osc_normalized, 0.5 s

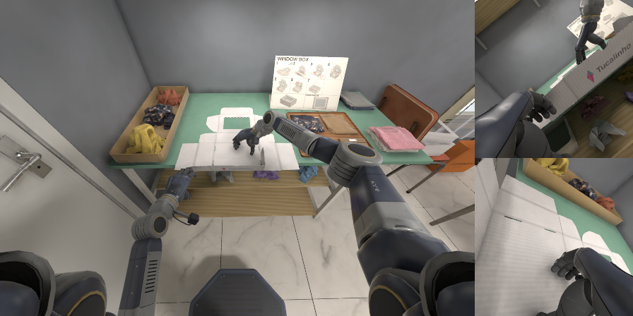R 663 -31 16, 0 1 -100, 49 87 1, 66, tips 15 5 124, 21 87 125, 4 86 125, -13 88 121, -27 90 109. L 456 183 26, 52 -9 -85, -84 13 -53, 66, tips 15 -6 125, 21 -87 125, 4 -88 125, -13 -88 122, -27 -89 109. Base. Head 0 49. Camera 109 0 586, 66 0 -75, 0 -100 0

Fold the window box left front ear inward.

[0.000, 0.000, 0.000, 0.000, 0.000, 0.000, -0.38, -0.002, 0.008, 0.002, 0.004, 0.006, 0.000, 0.000, 0.000, 0.000, 0.000, 0.000, 0.000, 0.000, 0.000, 0.000, 0.019, 0.000, -0.014, 0.013, 0.033, 0.001, -0.38, 0.000, 0.000, 0.000, 0.000, 0.000, 0.000, 0.000, 0.000, 0.000, 0.000, 0.000, 0.000, 0.000, 0.000, 0.000, 0.000, 0.000, 0.000, 0.000, 0.000]
